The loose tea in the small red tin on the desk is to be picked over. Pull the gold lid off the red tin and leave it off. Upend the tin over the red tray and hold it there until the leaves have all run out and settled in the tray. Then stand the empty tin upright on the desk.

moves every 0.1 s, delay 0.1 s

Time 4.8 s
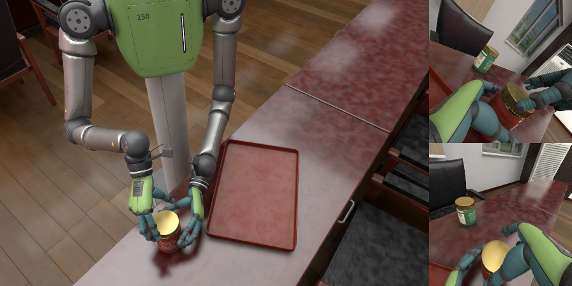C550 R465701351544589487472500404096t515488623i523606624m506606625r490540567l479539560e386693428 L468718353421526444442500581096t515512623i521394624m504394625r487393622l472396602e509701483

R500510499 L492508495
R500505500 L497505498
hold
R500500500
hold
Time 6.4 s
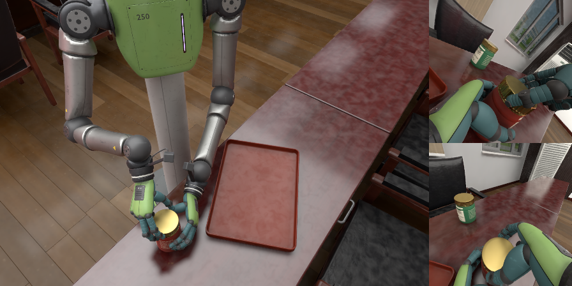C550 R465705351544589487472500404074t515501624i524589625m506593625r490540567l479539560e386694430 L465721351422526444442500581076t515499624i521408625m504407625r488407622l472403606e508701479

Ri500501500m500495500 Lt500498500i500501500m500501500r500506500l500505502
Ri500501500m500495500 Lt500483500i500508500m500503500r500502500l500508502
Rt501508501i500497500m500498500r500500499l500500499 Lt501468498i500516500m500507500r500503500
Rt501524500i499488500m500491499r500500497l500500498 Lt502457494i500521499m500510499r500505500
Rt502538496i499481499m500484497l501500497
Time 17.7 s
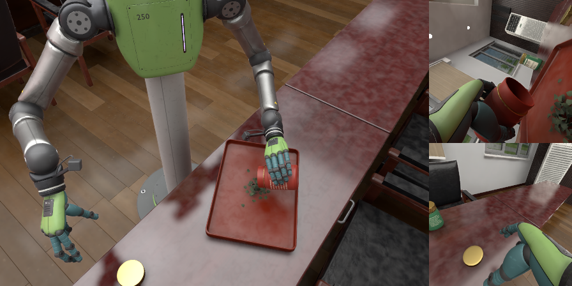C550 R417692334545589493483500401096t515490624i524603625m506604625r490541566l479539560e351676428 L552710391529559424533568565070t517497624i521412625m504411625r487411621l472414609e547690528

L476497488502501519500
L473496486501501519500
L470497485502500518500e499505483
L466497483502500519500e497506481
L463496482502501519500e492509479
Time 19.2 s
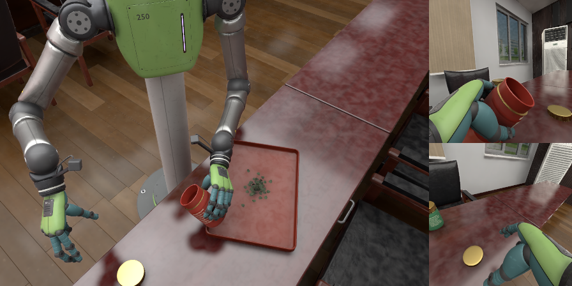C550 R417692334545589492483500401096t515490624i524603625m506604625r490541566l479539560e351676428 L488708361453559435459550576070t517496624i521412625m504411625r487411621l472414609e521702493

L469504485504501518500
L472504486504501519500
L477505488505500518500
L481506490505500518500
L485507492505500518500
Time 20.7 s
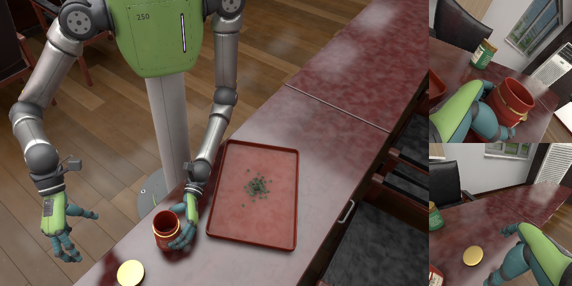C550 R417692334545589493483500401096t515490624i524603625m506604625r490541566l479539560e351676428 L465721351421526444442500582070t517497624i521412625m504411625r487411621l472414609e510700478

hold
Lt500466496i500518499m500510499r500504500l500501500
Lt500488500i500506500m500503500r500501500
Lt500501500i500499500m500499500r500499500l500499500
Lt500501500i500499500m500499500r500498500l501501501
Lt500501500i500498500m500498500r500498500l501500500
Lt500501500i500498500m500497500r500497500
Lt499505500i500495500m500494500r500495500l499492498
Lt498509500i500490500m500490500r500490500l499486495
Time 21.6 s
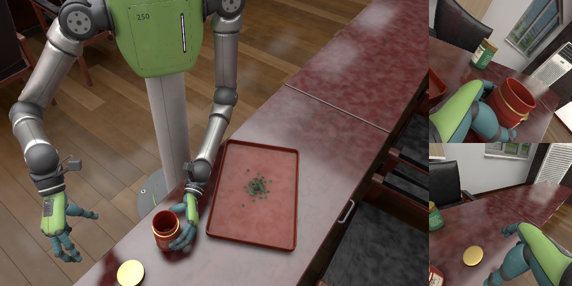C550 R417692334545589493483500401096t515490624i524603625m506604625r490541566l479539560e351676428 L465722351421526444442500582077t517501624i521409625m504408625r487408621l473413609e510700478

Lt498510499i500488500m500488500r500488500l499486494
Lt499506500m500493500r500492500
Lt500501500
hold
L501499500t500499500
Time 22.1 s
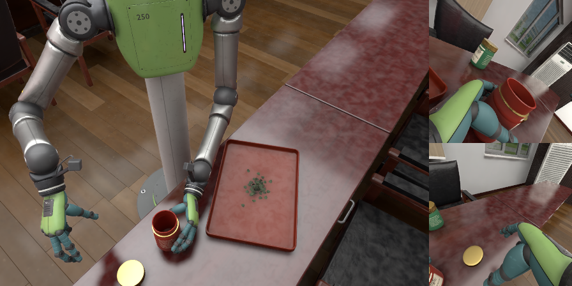C550 R417692334545589493483500401096t515490624i524603625m506604625r490541566l479539560e351676428 L465722351421526444442500581096t515511624i521396625m504396626r487396622l472400605e510700478

L504496503
L508493506
L512491509
L515489510
L518484513
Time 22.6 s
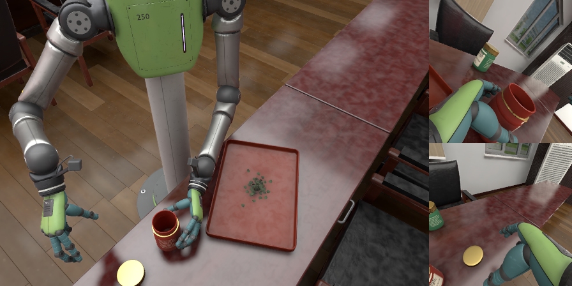C550 R417692334545589493483500401096t515490624i524603625m506604625r490541566l479539560e351676428 L470717354421526444442500581096t515510623i521396625m504396626r487396622l472400604e515701483

L521480515
L525475518
L528471520
L527471519
L524473517
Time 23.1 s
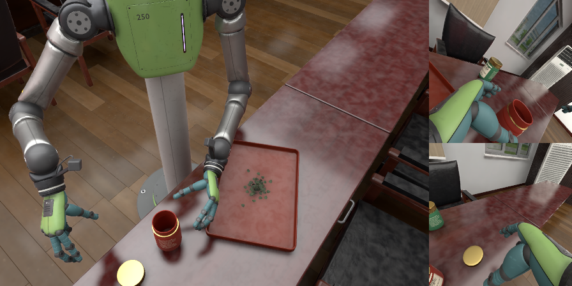C550 R417692334545589493483500401096t515490624i524603625m506604625r490541566l479539560e351676428 L482705363422526444442500581096t515510623i521396625m504396626r487396622l472399604e525701491

L518479512
L512486508
L506493504
hold
hold
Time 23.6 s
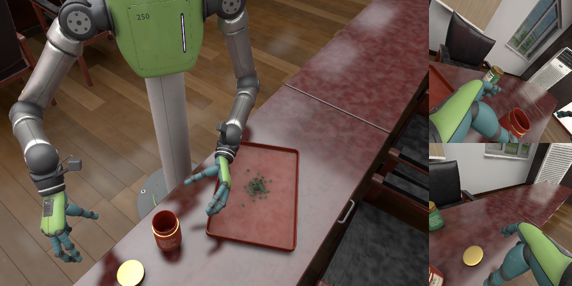C550 R417692334545589493483500401096t515490624i524603625m506604625r490541566l479539560e351676428 L490697368421526444442500581096t515510623i521396625m504396626r487396622l472399604e534699496

hold
hold
hold
hold
hold
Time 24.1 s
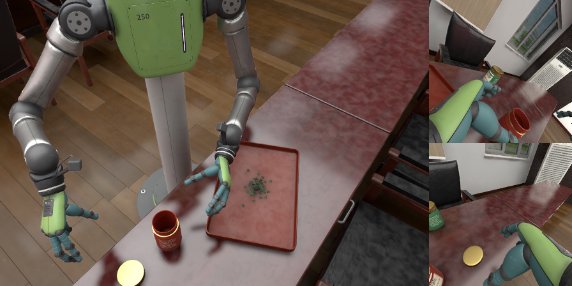C550 R417692334545589493483500401096t515490624i524603625m506604625r490541566l479539560e351676428 L489697368421526444442500582096t515510623i521396625m504396626r487396622l472399604e534699496

hold
hold
hold
hold
hold
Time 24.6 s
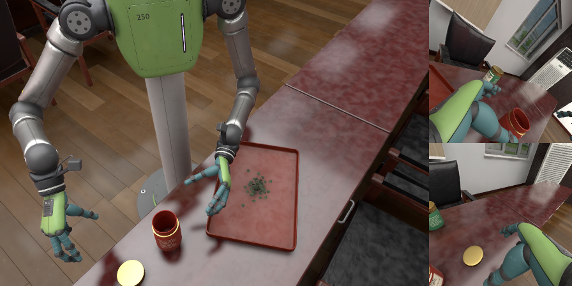C550 R417692334545589493483500401096t515490624i524603625m506604625r490541566l479539560e351676428 L489697368421526444442500582096t515510623i521396625m504396626r487396622l472399604e534699496

done
